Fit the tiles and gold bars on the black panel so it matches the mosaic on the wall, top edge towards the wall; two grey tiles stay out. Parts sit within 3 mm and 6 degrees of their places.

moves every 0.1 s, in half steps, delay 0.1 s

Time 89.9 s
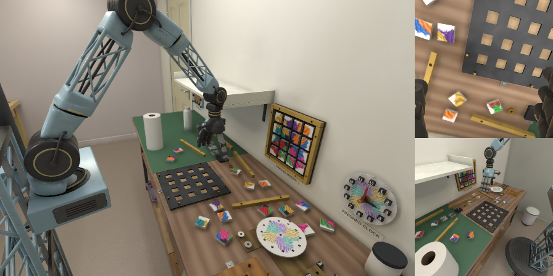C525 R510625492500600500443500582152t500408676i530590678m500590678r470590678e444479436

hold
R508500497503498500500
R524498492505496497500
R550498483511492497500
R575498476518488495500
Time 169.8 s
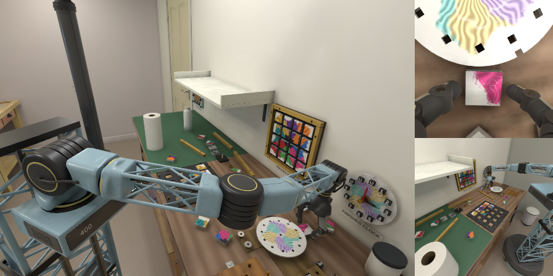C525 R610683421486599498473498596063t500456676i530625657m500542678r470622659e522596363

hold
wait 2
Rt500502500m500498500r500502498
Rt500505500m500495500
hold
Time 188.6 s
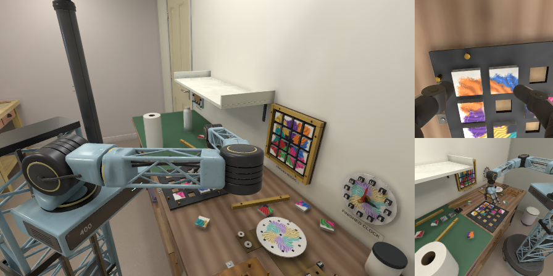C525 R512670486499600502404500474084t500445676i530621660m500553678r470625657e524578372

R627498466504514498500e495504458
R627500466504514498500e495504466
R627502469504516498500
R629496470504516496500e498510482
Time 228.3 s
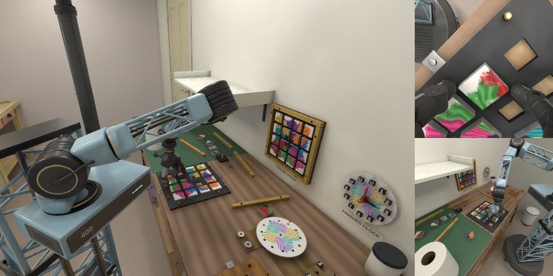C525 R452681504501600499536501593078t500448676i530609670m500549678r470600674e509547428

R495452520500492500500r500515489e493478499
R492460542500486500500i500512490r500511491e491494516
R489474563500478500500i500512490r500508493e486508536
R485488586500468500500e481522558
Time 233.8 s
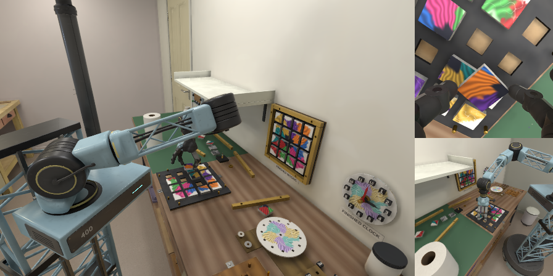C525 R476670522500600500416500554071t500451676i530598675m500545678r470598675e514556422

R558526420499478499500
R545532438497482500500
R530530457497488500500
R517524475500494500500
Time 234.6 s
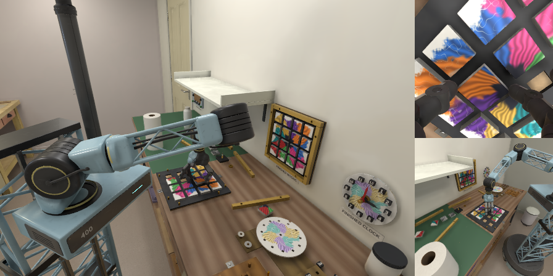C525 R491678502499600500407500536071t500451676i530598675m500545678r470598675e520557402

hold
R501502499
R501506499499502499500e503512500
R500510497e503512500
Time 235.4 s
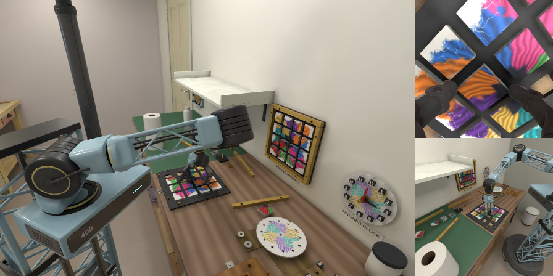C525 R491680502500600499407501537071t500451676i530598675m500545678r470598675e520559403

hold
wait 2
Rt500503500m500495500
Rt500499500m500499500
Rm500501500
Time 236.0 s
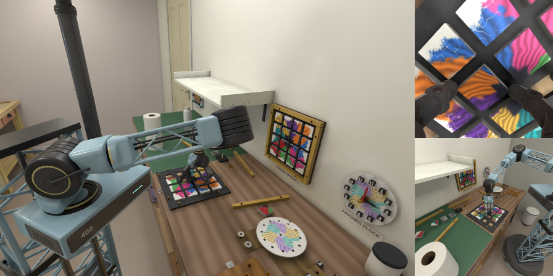C525 R491681502500600499407501537073t500450676i530598675m500546678r470598675e520560404

Rt500499500
Rt500499500m500501500
Rm500501500
Rt500497500m500502500
hold
R500490500t500498500
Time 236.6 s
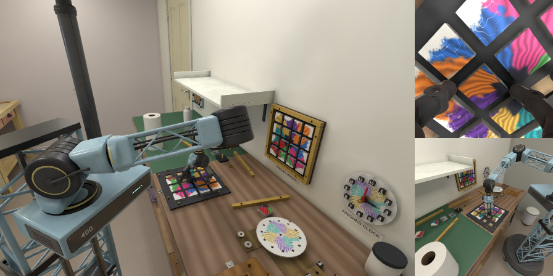C525 R491681502500600499407501537076t500448676i530598675m500548678r470598675e520560403

R500476500
R504462496i500509495m500501500r500509495
R515454489t500501500i500516490r500516491e497474479
R533458478500498500500i500519488r500516490e501480463
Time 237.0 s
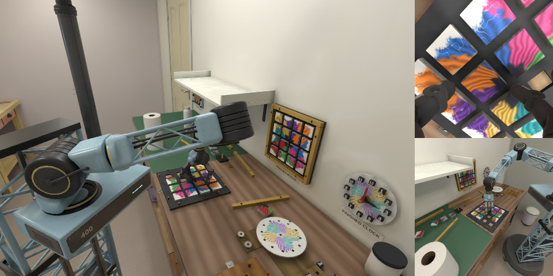C525 R492675501500600499407501537078t500447676i530602673m500549678r470602673e520556402

R551470467501496501500i500517488r500515489e504488447
R571486456500494503500i500512491r500512491e506496436
R588494447500494503500i500508494r500509493e506502430
R597498439501494501500r500506496e504506426
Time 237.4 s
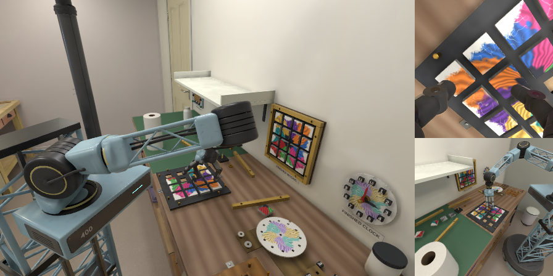C525 R504670494499600499406499533078t500448676i530621660m500549678r470621660e520553392

R599500438501494501500e503506428
R600500439500492500500e502510432
R600500439500492500500e501512439
R600500439500494500500e500516441
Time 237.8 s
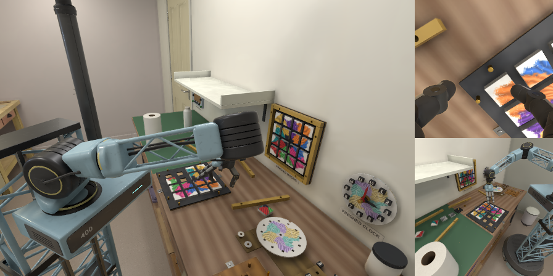C525 R525670481498600500404498528078t500448676i530625657m500549678r470624657e521555376

R599498438501494501500e498516448
R599500438501494501500e497514452
R600500439500494500500e498516460
R600500439500494500500e498520463
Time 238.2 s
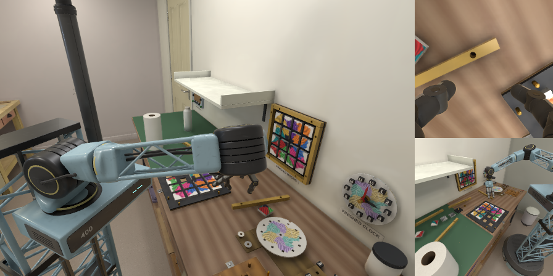C525 R546670468496600501403496524078t500448676i530624657m500549678r470624657e521558364

R599500441500494500500e497516468
R592506442500494500500e499520475
R578516452500494500500e501524484
R560524463500496500500e502528491
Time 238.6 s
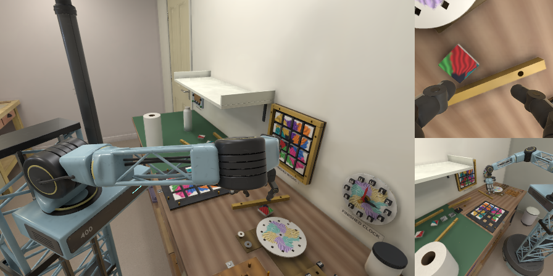C525 R566671455494600501402494519078t500448676i530624657m500549678r470624657e520563358

R541524475
R522520485
R508508494500498497500
hold
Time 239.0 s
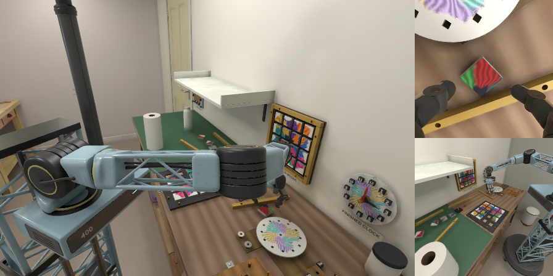C525 R574675451494600501402494517078t500448676i530624657m500549678r470624657e521568356

hold
hold
R499512499t500497500m500504500
R500524497
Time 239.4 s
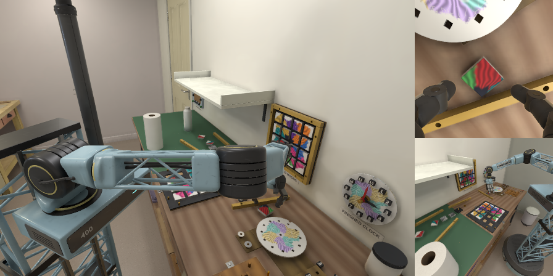C525 R574675451495600501402495517078t500448676i530624657m500549678r470624657e521568356

R500532497
R499534499
R497528500
R500518500
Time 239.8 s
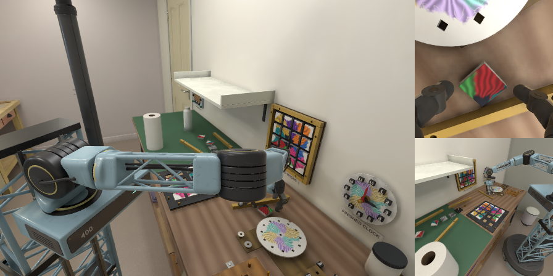C525 R574682450495600501402495516084t500445676i530624657m500553678r470624657e521571357

R501508499
hold
R499500499
hold
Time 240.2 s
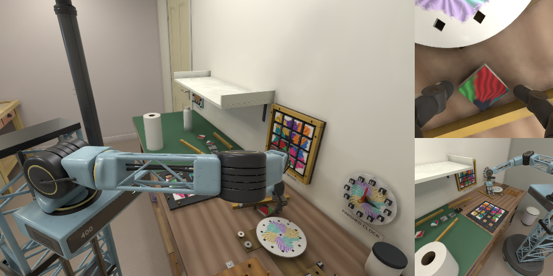C525 R574684450495600501402495517084t500445676i530624657m500553678r470624657e522572357

Rt500502500m500498500
Rt500505500m500495500
hold
Rt500505500m500495500
Rt500505500m500495500
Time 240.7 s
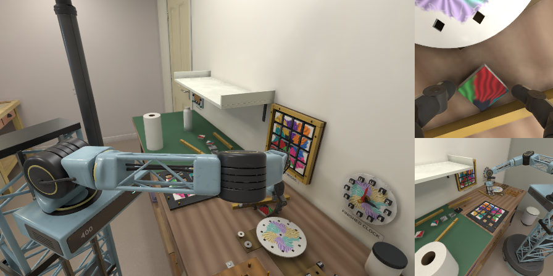C525 R574684450495600501402495517078t500448676i530624657m500549678r470624657e522572357

Rt500505500m500495500
Rt500501500m500497500
Rt500504500i500497502m500493499r500496503
R500496500i500493506m500491499r500493506
R500482500t500506499i500492506r500493506
R497466500i500492506m500491499r500492506
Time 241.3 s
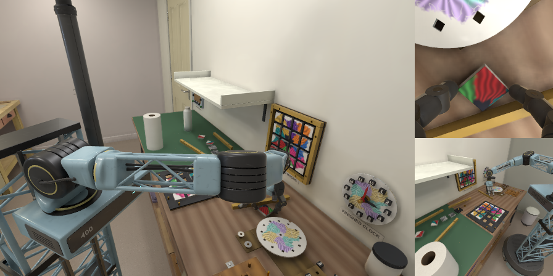C525 R574684450495600501402495517072t500451676i530621660m500546678r470621660e522572357

R486454506500506500500t500507499i500492506r500492506
R474450514500512500500i500492505r500492506e496466499
R453454528500522500500i500492505r500492505e494462500
R430464539500532500500i500492505r500492505e495460506
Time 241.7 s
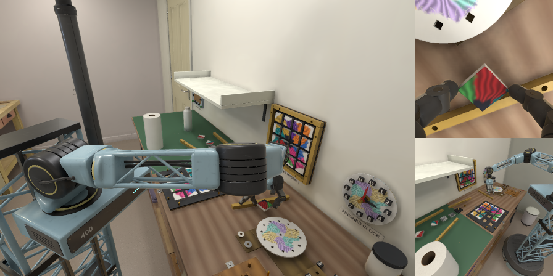C525 R571675452495600501402495521071t500452676i530612667m500546678r470612667e521565357

R409478550497542500500i500492505e495458517
R397490558497548500500i500492505r500494503e497462530
R393496563500552500500e498462538
R392498561500552500500e498464541
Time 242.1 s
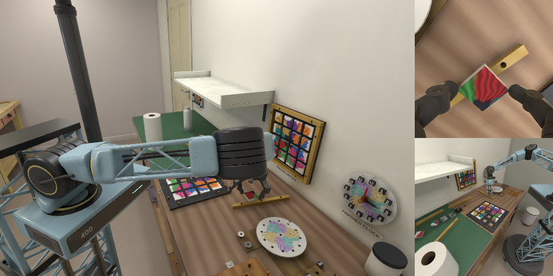C525 R554670462497600501412497548071t500452676i530602673m500546678r470604672e520557360

R391498558499552501500r500496502e498468547
R392500561500550503500e497468554
R393500563501550501500e496472561
R392498561501552501500e495474565
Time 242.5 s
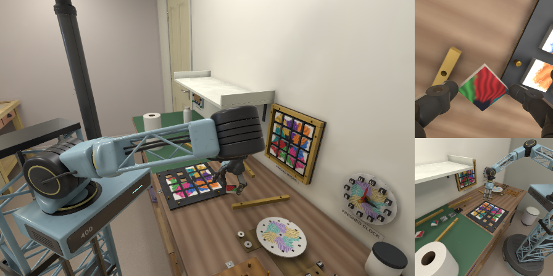C525 R531670475498600502437498577071t500452676i530599675m500546678r470599674e519549371

R390498560501552501500e494476570
R392498561500552503500e491476576
R392500561500552503500e489478581
R393500560500552500500e486482584
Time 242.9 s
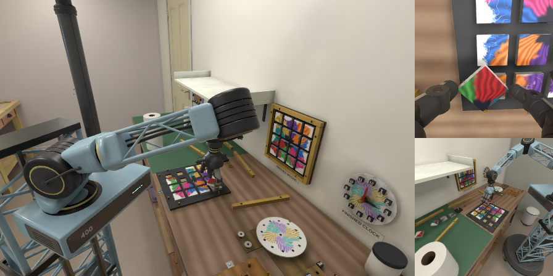C525 R508670488500600503470497595071t500452676i530599675m500546678r470598675e518543386

R393500560500550500500e482484589
R390504560501550501500e480488592
R397512558501550501500e478496593
R408524552501544501500e481504585
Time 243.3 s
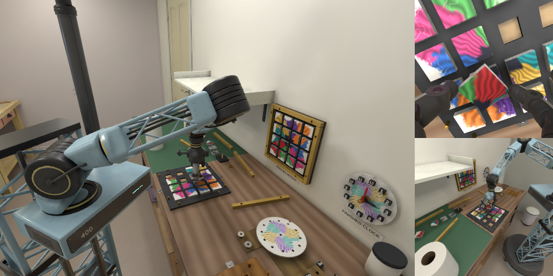C525 R485670501501600503508497600071t500452676i530599675m500546678r470598675e514539406

R426530541501534501500e483516573
R449530527501524501500e489518552
R470522516503514500500e495514530
R486510506503506500500
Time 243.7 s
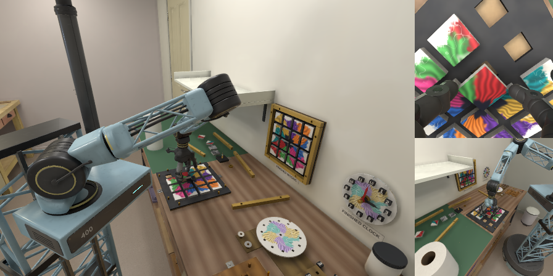C525 R470676510502600503533496594071t500452676i530599675m500546678r470598675e510541422

hold
hold
R501504499
R501508499501500499500
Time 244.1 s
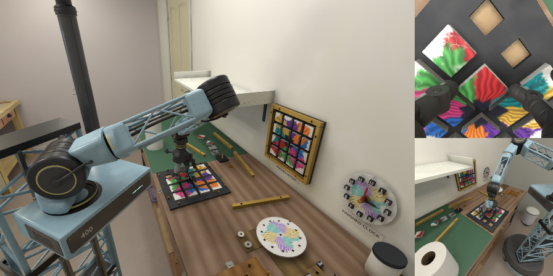C525 R468678511502600504536495593071t500452676i530599675m500546678r470598675e510542424

R500510500
R500510500
R501510499
R501510499
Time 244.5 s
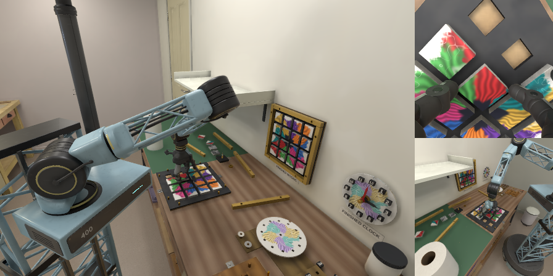C525 R468680511503600505536494593071t500452676i530599675m500546678r470598675e510544425

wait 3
Rt500503500m500495500
Rt500499500m500499500
Rm500501500
Rt500499500
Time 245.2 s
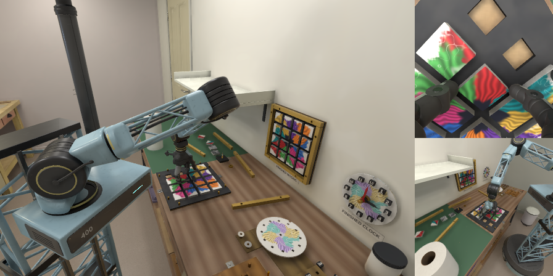C525 R468681511503600505536494593073t500451676i530599675m500547678r470598675e510544425

R499500499t500499500m500501500
Rt500498500m500501500
Rt500497500m500502500
Rt500496500
hold
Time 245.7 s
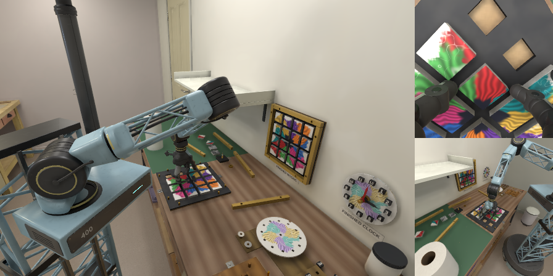C525 R468681511503600505536494593075t500450676i530599675m500548678r470598675e510544425

Rt500496500
R499490499t500496500
R499474499
R501460493t500496500
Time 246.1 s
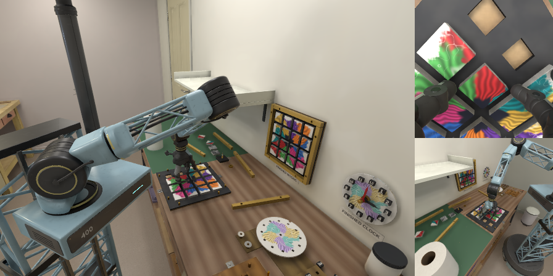C525 R468680511503600505536494593078t500448676i530599675m500549678r470598675e510544425

R506454484t500498500i500502499r500502499e497468473
R514460469t500501500i500513492r500514492e502468459
R523472451i500519488r500516490e505470446
R529480432t500502500i500519487r500516490e508474434
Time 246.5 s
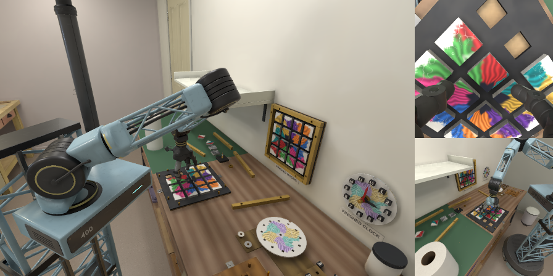C525 R470671507503600505536494593080t500446676i530605671m500549678r470605671e509537419

R535480416i500513490r500515489e509470414
R539468409i500508493e503460404
R540452404r500507494e491450396
R540438404499500499500i500503497e482440388
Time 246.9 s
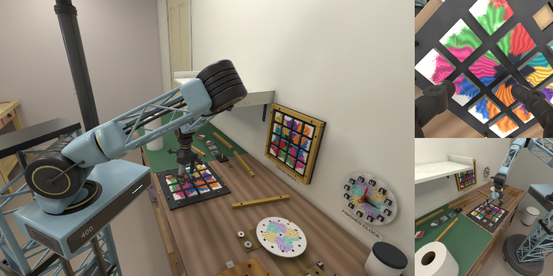C525 R477665489503600505536494593079t500447676i530622659m500549678r470622660e510529402

R541436406r500502498e475442384
R540436407e468444383
R540438410e462450386
R539438411e457454389
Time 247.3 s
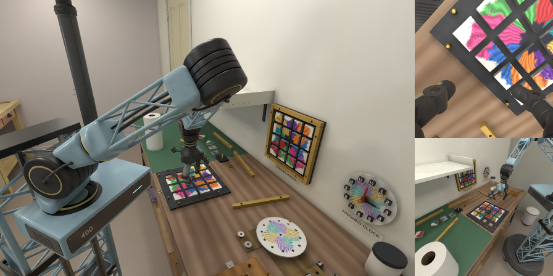C525 R486652469504600505536494593079t500448676i530624657m500549678r470624657e505517377

R536442414e453460394
R536442417e450466397
R537444420e446470401
R537444420e444474404
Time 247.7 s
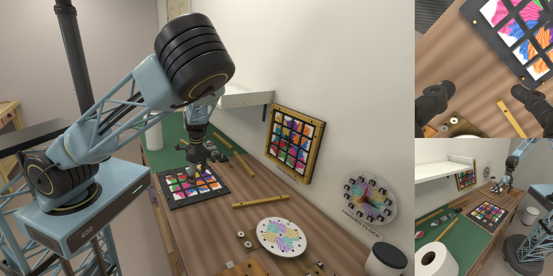C525 R493639451504600505536494593078t500448676i530624657m500549678r470624657e495508353

R535444419e441480407
R535444419e440484408
R536444417e437488411
R539442417e434492414
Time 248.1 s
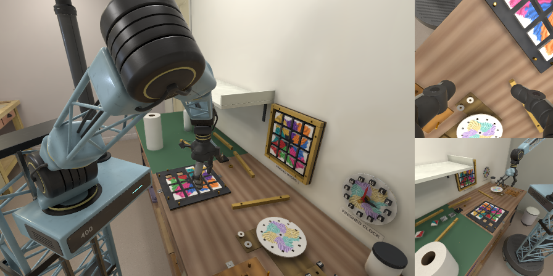C525 R500628434503600505536494593078t500448676i530624657m500549678r470624657e482503332

R539440414e432496417
R540438410e429500420
R539440411e434504427
R537446423e443506441
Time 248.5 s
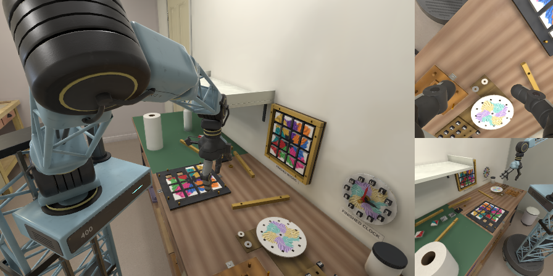C525 R508615415503600505536494593078t500448676i530624657m500549678r470624657e467502314

R529456440e457504459
R520470459e472502475
R511482475e485500487
R507494490e494500495
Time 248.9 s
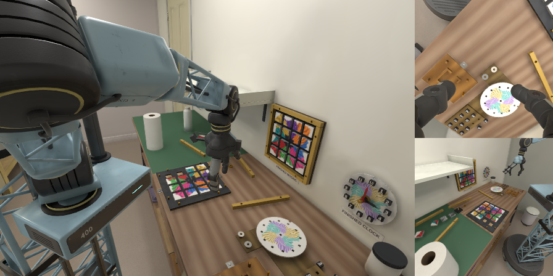C525 R513606403503600505536494593078t500448676i530624657m500549678r470624657e457503304

hold
R501500501
hold
B499500499
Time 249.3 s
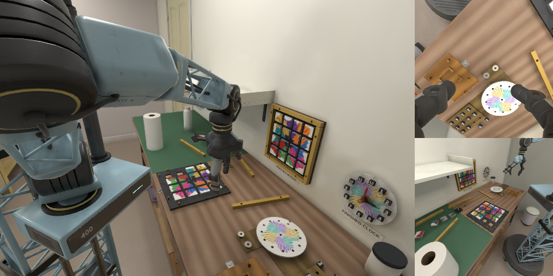C525 R514606403503600504536495593078t500448676i530624657m500549678r470624657e456504303

B496500496
B490500491
B483500485
B476500479
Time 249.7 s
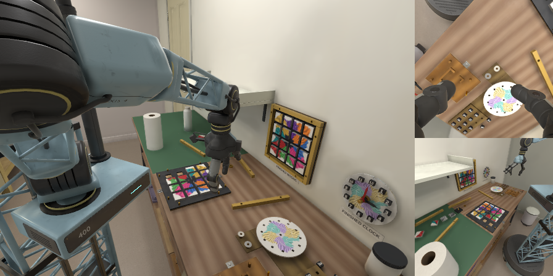C525 R512606401503600504538495592078t500448676i530624657m500549678r470624657e454504303

B470501474
B464501469
R499500499 B458501465
B453502460
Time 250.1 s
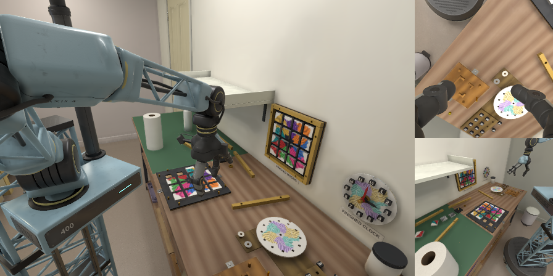C525 R501606397503600504545495589078t500448676i530624657m500549678r470624657e436504304

R497498500 B449502454
B444503451
B439503448
R499500501 B436503445
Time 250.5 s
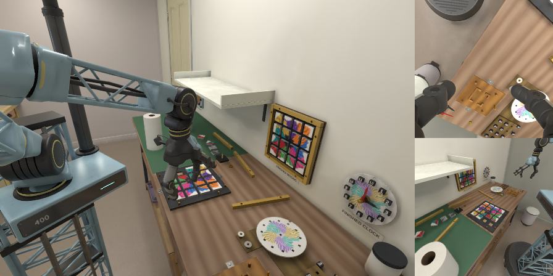C525 R481606391504600504557495582078t500448676i530624657m500549678r470624657e405504308

B433503443
B430504439
B428504437
B426504436
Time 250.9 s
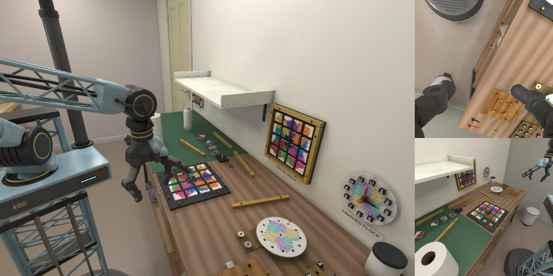C525 R455606388504600503571495571078t500448676i530624657m500549678r470624657e367504319

B425505436
R500500500499502499500 B424505434
B425505436
R501500501500500500500 B426505437
